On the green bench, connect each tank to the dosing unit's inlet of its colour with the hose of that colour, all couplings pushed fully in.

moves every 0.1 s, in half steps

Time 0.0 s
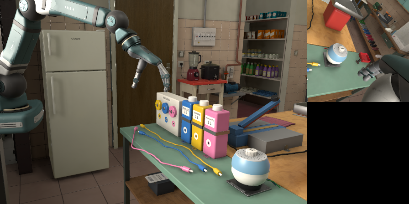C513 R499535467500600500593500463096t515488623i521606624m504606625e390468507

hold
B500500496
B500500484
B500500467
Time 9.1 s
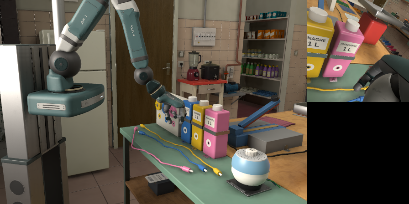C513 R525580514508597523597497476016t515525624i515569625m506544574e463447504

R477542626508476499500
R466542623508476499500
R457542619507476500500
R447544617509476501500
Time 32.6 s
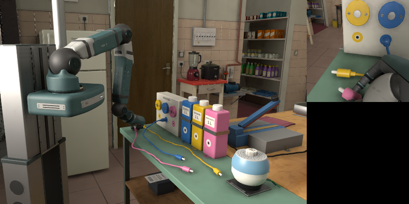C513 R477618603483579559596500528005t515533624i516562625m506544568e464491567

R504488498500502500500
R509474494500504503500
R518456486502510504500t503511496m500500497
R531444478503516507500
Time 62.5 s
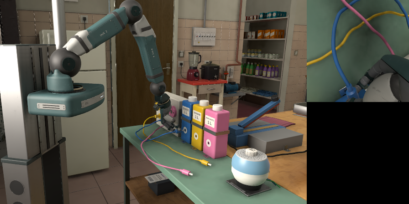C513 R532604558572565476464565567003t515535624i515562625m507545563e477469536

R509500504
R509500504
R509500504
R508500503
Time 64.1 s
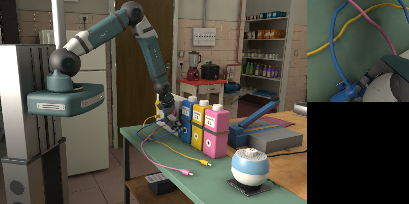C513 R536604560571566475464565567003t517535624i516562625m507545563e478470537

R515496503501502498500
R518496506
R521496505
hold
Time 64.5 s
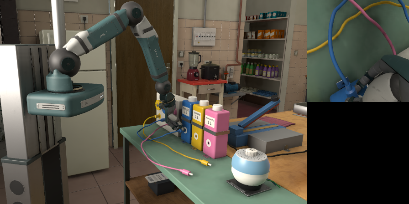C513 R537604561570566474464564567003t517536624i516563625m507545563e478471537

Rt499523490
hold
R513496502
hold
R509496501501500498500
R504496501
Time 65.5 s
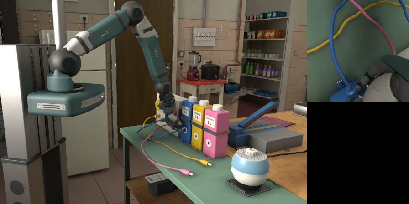C513 R537604561571566475464564568003t516536624i516563625m507545563e478470537

Ri505473488
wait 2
R497496500t500512496i502486496
R499496502t501500500i500500501
Rt500498500i500502500
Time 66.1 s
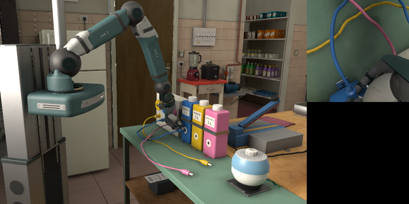C513 R537604561571566475464564567004t516535624i515563625m507545563e478470537

R499496502t500496500i500504500
R499494502t499491500i500506499m500500502
R496494502i500506500m500500504
R488492499i500501500m500500506
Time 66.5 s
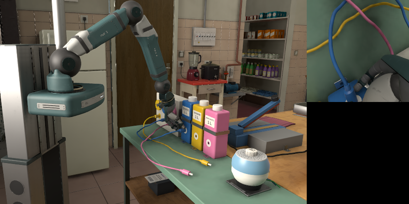C513 R536603561571566475464564567015t515527624i515570625m507545565e477470537

R478486497500498500500i500499500m500500506
R463468496500496500500m500500506
R454452489501498498500m500500502
R458460463508514496500m500500502
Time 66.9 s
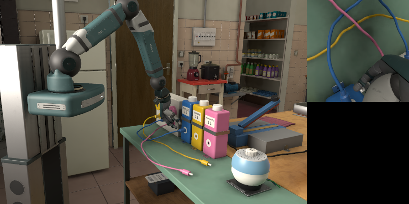C513 R530597561572566477463564567017t515525624i515569625m507544572e472463535

R475480435515532496500m500500502
R495502421521546495500
R512512420522550493500
R521518422523550492500m500499501
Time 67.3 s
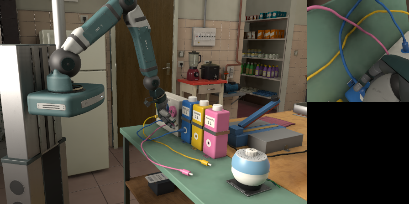C513 R527596546566567466486555582017t515525624i515569625m507544573e473460529

R527518424523550492500
R532518424524550490500
R536516425524550490500
R540516426525550489500
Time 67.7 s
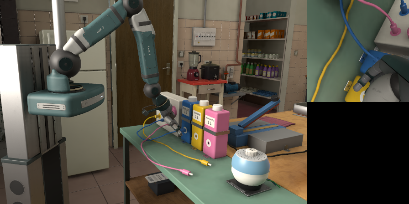C513 R533599531556570456520540589016t515525624i515569625m507543574e479463521

R542518427525548489500
R545522426526548487500
R548522429526546487500
R546522435526542487500
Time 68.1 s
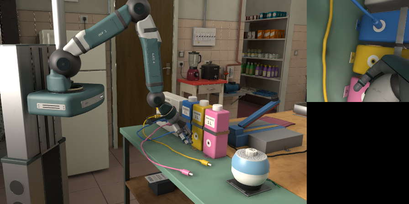C513 R541604516547575453553520583016t515525624i515569625m507543574e487470513

R542520441524536487500
R535518451520528489500
R531514460514522490500
R522510472510516493500
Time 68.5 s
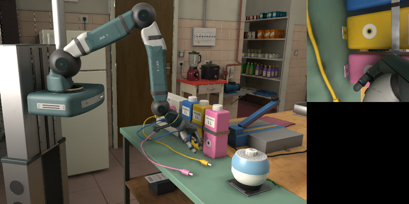C513 R549608506542578454571504571016t515525624i515569625m507543574e492477507

R514508480508510496500
R507504490504506498500
hold
hold
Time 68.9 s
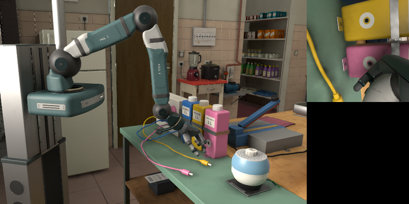C513 R551609504541579455574500567016t515525624i515569625m507543574e493478505

hold
R502504497
R506510495
R510518490500502500500
R511522488
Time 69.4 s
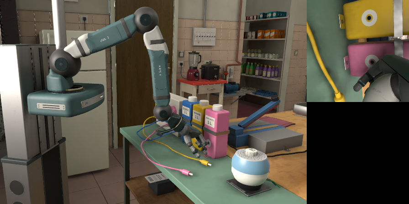C513 R552611503541579454575500567016t515525624i515569625m507543574e494480504

R511524488500502500500
R510522490500502500500
R507520493
R505518493500502500500
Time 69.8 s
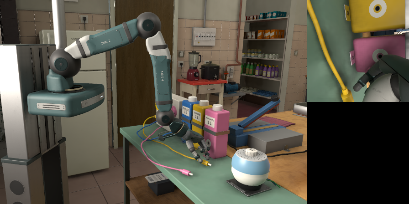C513 R554615501540579453576500565016t515525624i515569625m507543574e496485503

R503514495
R501510498
hold
R500500500
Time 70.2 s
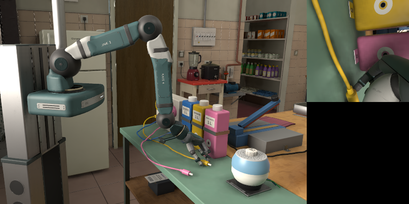C513 R554618500540579453576500565016t515525624i515569625m507543574e497487503

hold
hold
Rt500505500i500495500
hold
Rt500505500i500495500
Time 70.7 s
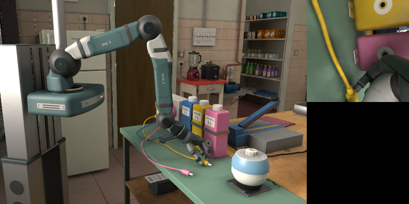C513 R554618500540579453576500565010t515529624i515565625m507543574e497487503

Rt500505500i500495500
Rt500504500i501495500
Rt500504500i501495500
Rt500505498i501495498
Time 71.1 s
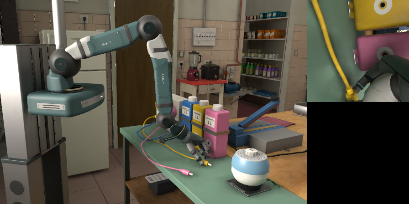C513 R554618500540579453576500565006t515531625i516562626m507543574e497487503

Rt501515495i502485495m500500497
R500500500t503524490i504476489
Rt503526490i505475489m500500497
Rt503526490i505475489m500500497
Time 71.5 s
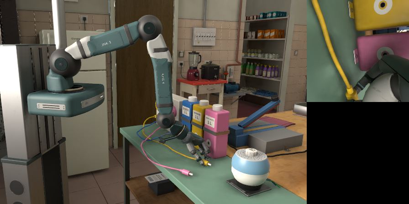C513 R554618500540579453576500565004t516533624i515560625m507543571e497487503

Ri505475489m500500497
Rm500500497
Rm500500497
hold
R500492500m500500497
R499480502
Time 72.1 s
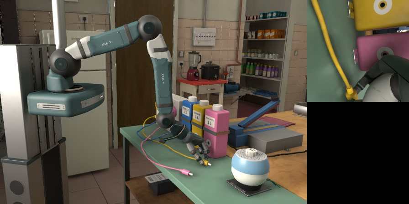C513 R554617500540579453576500565004t516533624i516560625m507544566e497487503

R494466508496494502500m500500497
R488460521488484504500
R480462535480474508500
R475474546474466509500m499501499
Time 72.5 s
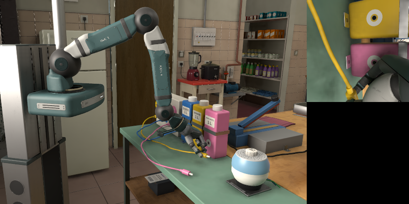C513 R552610504543576451569507572004t516533624i516560625m507544564e493479506

R470486552470460511500
R467490553469458510500
R467490553470458508500
R467490553470458508500
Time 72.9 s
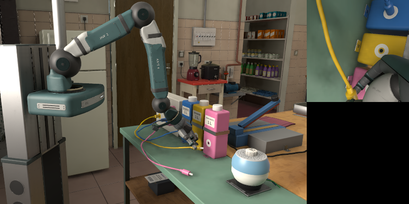C513 R546607514553568450545528585004t516533624i516560625m506545563e489474512

R467490553471456509500
R467490553473456508500
R469490551474456506500
R471492551474454506500
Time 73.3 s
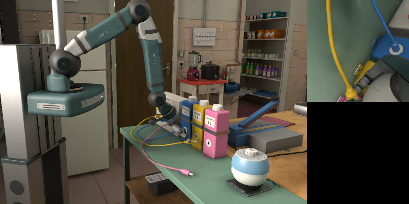C513 R540604525565562455515547587004t516533624i516560625m506545563e485470519

R475492546474454506500
R480494542472454505500
R488498534474458506500
R501502523477464505500
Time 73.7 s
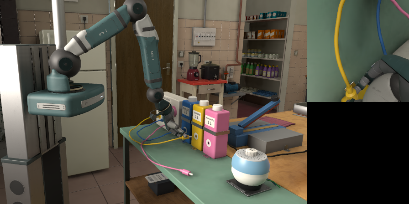C513 R537603534575556466487564576004t516533624i516560625m506545563e482468524

R510506514479468505500
R515506510483474503500
R514506508488480504500
R513504506492486501500
